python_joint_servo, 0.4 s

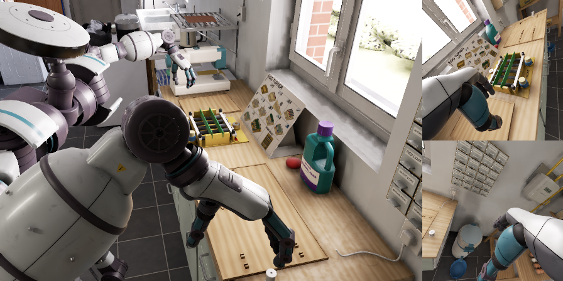R joints 99 72 -46 112 78 -94 34, 622 -423 478, 0 0 -100, 100 0 0, 119, tips 21 -14 152, 30 130 154, 6 130 155. L joints 120 122 -95 74 117 -80 -71, 196 926 194, 0 1 -100, -93 36 0, 60, tips 21 -18 153, 30 -98 155, 6 -98 155. Torso joints 518. Base. Camera 644 -823 922, -14 84 -52, 99 17 1
right.servo_j([1.720, 1.264, -0.801, 1.947, 1.368, -1.645, 0.588])
right.gripper.move(0.119)
right.move_thumb(0.021, -0.014, 0.152)
right.move_index(0.030, 0.130, 0.154)
right.move_middle(0.006, 0.130, 0.155)
left.servo_j([2.088, 2.131, -1.665, 1.296, 2.044, -1.388, -1.243])
left.gripper.move(0.060)
left.move_thumb(0.021, -0.018, 0.153)
left.move_index(0.030, -0.098, 0.155)
left.move_middle(0.006, -0.098, 0.155)
torso.move(0.518)
base.move(0.000, 0.000, 0.000)

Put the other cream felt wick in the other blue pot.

finish()
